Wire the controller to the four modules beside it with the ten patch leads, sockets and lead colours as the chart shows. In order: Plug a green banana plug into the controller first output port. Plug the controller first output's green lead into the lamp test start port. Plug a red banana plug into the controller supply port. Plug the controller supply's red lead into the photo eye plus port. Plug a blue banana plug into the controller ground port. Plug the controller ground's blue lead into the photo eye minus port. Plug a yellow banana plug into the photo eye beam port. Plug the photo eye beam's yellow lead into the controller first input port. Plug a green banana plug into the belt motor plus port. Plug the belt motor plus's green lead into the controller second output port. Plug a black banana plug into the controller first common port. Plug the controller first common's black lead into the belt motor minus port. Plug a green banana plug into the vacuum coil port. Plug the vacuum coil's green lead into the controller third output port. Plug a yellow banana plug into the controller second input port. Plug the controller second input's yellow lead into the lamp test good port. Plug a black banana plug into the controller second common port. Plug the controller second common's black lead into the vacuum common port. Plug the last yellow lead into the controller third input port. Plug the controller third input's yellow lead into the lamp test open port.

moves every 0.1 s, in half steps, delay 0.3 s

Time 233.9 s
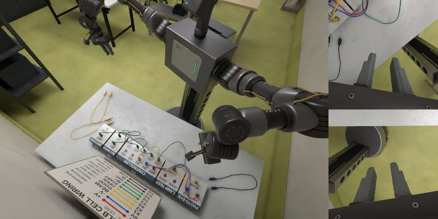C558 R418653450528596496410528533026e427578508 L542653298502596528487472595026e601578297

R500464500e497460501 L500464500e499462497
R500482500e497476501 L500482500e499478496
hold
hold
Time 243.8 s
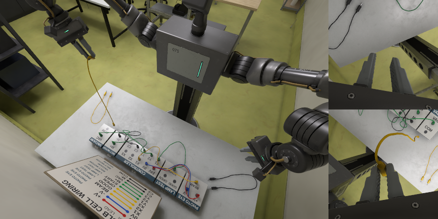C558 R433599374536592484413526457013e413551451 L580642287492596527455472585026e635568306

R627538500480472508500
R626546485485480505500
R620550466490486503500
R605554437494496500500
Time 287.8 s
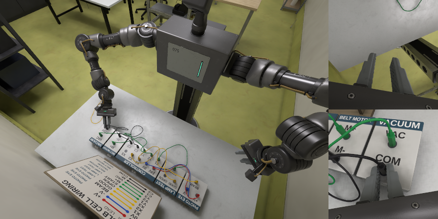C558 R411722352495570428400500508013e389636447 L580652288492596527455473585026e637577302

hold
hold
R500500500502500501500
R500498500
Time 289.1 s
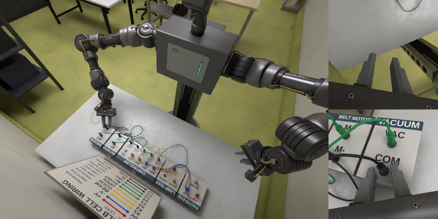C558 R411721352495571429400501508026e389635448 L580652287492596527455473585026e637577302

R500428555504500499500
R499418563510500497500
R497434563525500494500
R492456559539500491500
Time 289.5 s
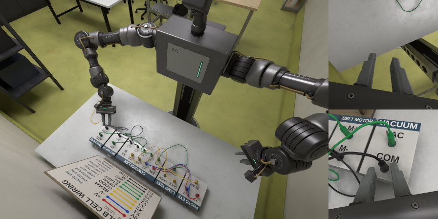C558 R411714357495571430400501508026e388630457 L580652287492596527455472585026e637577302

R484478556551500488500
R481492559555502488500e491456454 Le500500500
R481502561556504490500
R479508565556504490500
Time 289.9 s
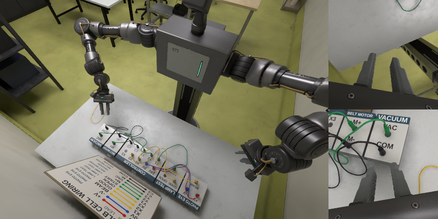C558 R410702370499583444400504508026e388620461 L580652288492596527455473585026e637577302

R480514567556504490500
R481516565556504492500
R479520565558504493500
R479522565558502493500e500484415
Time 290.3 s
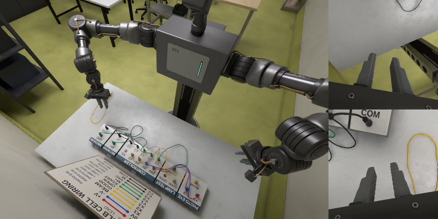C558 R407703382506598479401508513026e387614451 L580652287492596527455473585026e637577302

R480526569558502493500e505478408
R478524569554502496500e510480406
R477528572554504496500e514500407
R478532573554502496500e519520405
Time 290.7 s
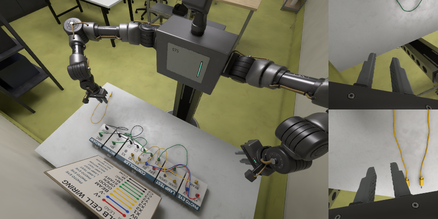C558 R403707396511598517402508518026e387611435 L580652287492596527455473585026e637577302

R482540570552502497500e521538405
R484542564545500499500e523548417
R491550554534500499500
R497550544522500499500
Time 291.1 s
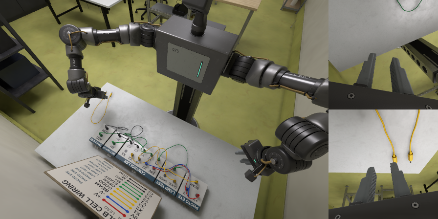C558 R398713411515584552403504522026e390614416 L580652287492596527455473585026e637577302

R500532525511500500500
hold
hold
hold
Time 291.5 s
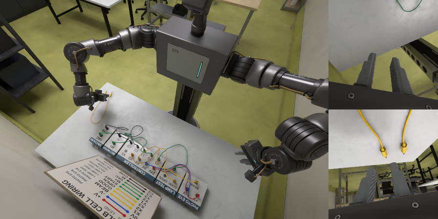C558 R397723421517571569403500523026e394624407 L580652287492596527455473585026e637577302

hold
R502510513
R505520527499498502500
R508532539499496502500
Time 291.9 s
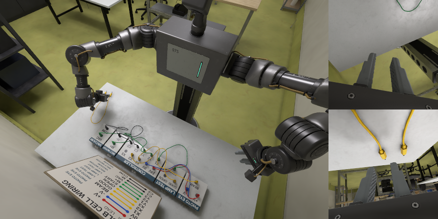C558 R397723421516570569403500523026e394625407 L580652287492596527455473585026e637577302

R509538539498494499500
R507538534
R506534525
R503524516
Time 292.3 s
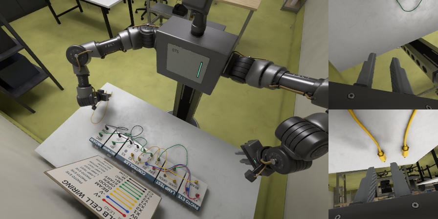C558 R398728427515571569402499521026e392628411 L580652287492596527455473585026e637577302

R503518510499500502500
hold
hold
hold
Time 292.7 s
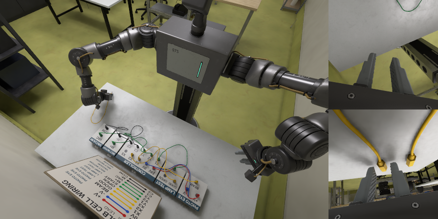C558 R399734431514571569402500520026e392632413 L580652287492596527455473585026e637577302

R500500500500500500475
hold
hold
hold
hold
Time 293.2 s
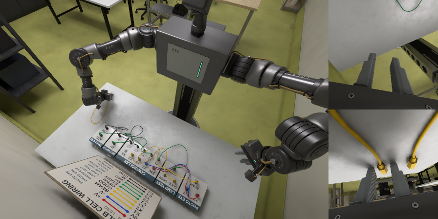C558 R399735432514571569402499520019e392632413 L580652287492596527455473585026e637577302

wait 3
R503470492496500499500
R507436481491500497500e485438524
R516414461479498495500
R524412443467496492500
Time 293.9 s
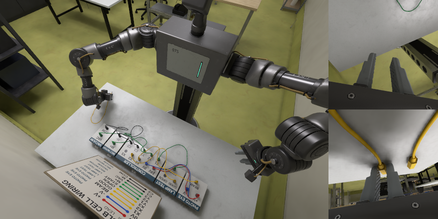C558 R399734432514571569402500520013e392631414 L580652287492596527455473585026e637577302

R532418427458496492500
R536426415455496490500
R540438404453494490500
R542448394452494492500e500464536
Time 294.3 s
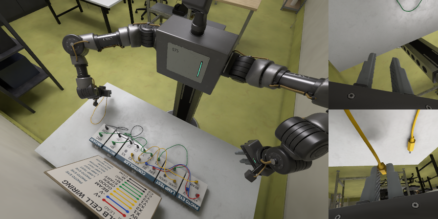C558 R403717422515582555402506517013e388613426 L580652287492596527455472585026e637577302

R546458389453494494500e502474520
R548464383453494494500
R550472378453492496500e499510502
R550478376452492498500e498514495
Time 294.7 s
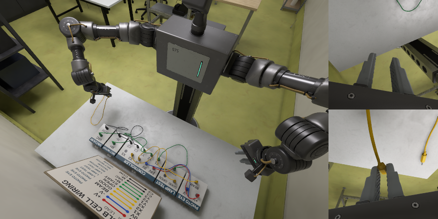C558 R411705402518595526402516509013e388605434 L580652287492596527455473585026e637577302

R550486376452494498500
R551488374453494500500
R553494374454494503500
R553496373453494502500
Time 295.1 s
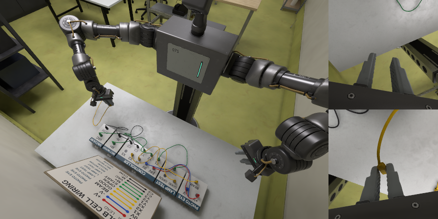C558 R421699377519598495402519498013e388607432 L580652287492596527455473585026e637577302

R552500376453494502500e508530452
R550504378454494505500
R550512378452494509500
R546518383452496509500
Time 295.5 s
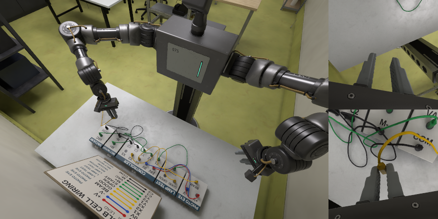C558 R431698352519592466402515488013e389612423 L580652287492596527455473585026e637577302

R544534393459498507500
R538550405468498506500
R527566435480500503500e527574459
R515570465
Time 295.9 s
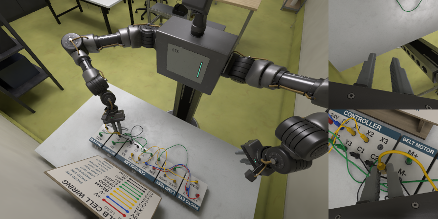C558 R441700327516578439402505481013e392624412 L580652287492596527455473585026e637577302

R504548489497500501500
hold
R499506502
hold
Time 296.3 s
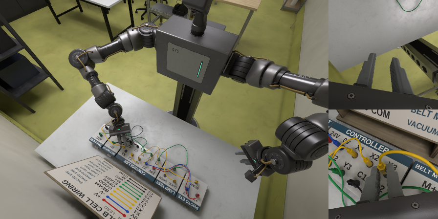C558 R446712315515570431402501480013e396635406 L580652287492596527455473585026e637577302

hold
hold
hold
hold
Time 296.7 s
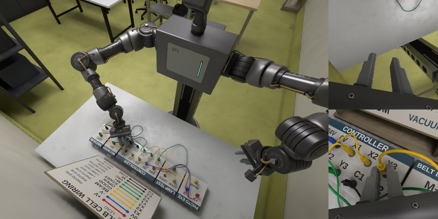C558 R446714315515570430402500480013e396636406 L580652287492596527455473585026e637577302

R502502501
hold
R500500500
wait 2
R500502500
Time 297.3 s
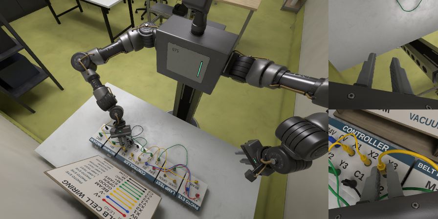C558 R446714315515571431402500480013e396636406 L580652287492596527455473585026e637577302

R500506500
R500512500
R500512500
R500512500
R500512500
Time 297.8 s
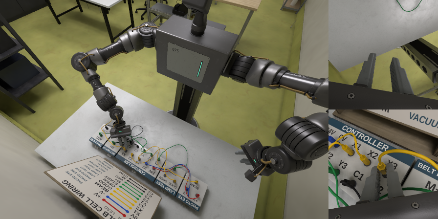C558 R446715315515570431402500480013e396637406 L580652287492596527455473585026e637577302

R500512500
R500512500
R499512502
R499514502
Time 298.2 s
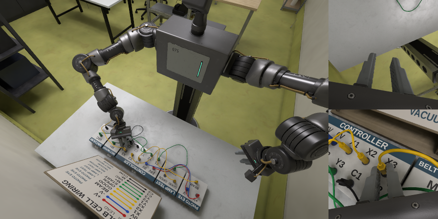C558 R446717315515570430402500480013e397639406 L580652287492596527455473585026e637577302

R499516502
R499518502
R499518502
R499518502
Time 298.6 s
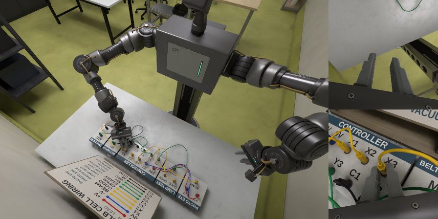C558 R446719315515570430402500480013e397640406 L580652287492596527455473585026e637577302

R499522502
R499524502
R499528502
R499526502
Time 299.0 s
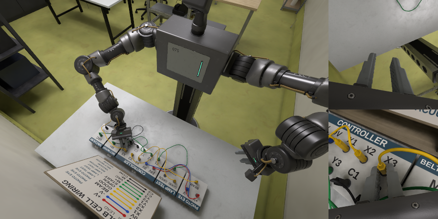C558 R446720315515569429402500480013e398642406 L580652288492596527455473585026e637576302

R497502501502500501500
hold
hold
hold
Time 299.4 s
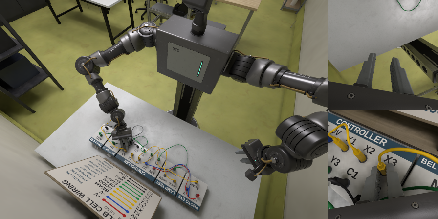C558 R446721315515569429402500480013e398643406 L580652288492596527455473585026e637577302

hold
hold
R499500502504500501500
R499498502
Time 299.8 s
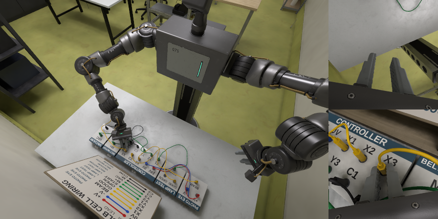C558 R446721315515570430402500480013e398643406 L580652287492596527455473585026e637577302

hold
hold
R499498504500500500513
hold
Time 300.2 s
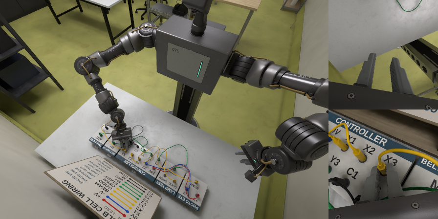C558 R446721315515571431402500479013e398642406 L580652287492596527455472585026e637577302

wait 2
R501494503
R497472516
R492448535
R485424554504502501500e468438544
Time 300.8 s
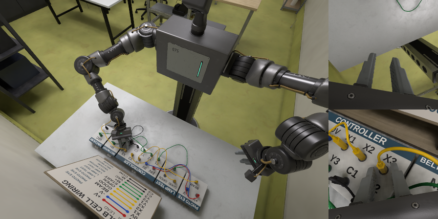C558 R446721316515571431402500479026e398642406 L580652287492596527455473585026e637576302

R482416564509500503500e471422539
R477424566524498511500e483404511
R475442565538496518500e495392477
R469458563547496523500
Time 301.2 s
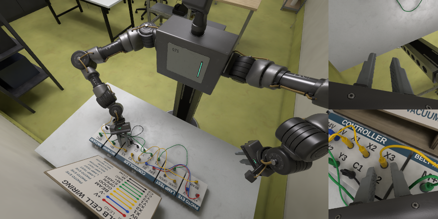C558 R444709324514572432402500480026e392631414 L580652287492596527455472585026e637576302

R464470566551496524500
R463480570553496525500
R460486573553496523500
R458490572551496522500
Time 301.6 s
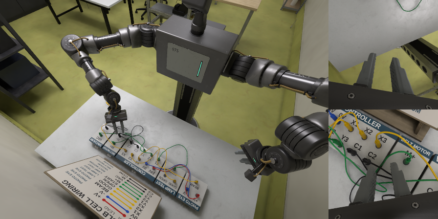C558 R438698337506588452403494477026e393611409 L580652287492596527455473585026e637577302

R460492571552496521500e535452449
R460492573555494519500e538462446
R459492575555494519500e540460446
R458494578553496517500e541464449
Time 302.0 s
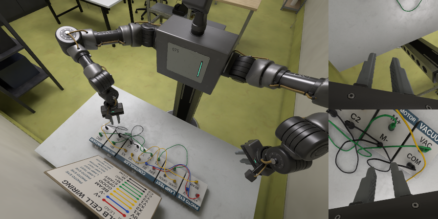C558 R430695352492599485405488470026e398599400 L580652287492596527455473585026e637577302

R455496580554496515500e547468445
R455498580554496515500e548482443
R455500580552496514500e548492443
R458508578551496512500e543510445
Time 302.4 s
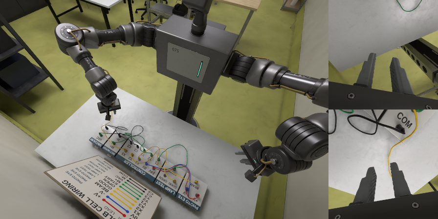C558 R422694367481596521408490463026e406592390 L580652287492596527455473585026e637576302

R460516573547498510500e534530451 L500500500
R468532561535498508500
R475540546524498504500
R484528526
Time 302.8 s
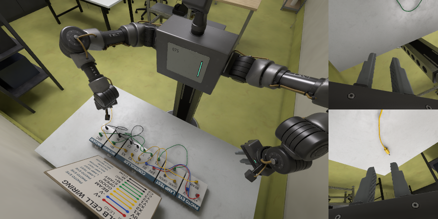C558 R413695383472580553410497457026e414594380 L580652287492596527455473585026e637576302

R495510509504500501500
hold
hold
hold
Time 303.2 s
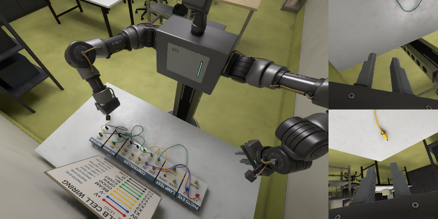C558 R408701391470571564410501456026e415601377 L579652287492596527455473585026e637577302

hold
R488516523498488499500
R478536543498474499500e476530519
R476568549500470500500e472566518
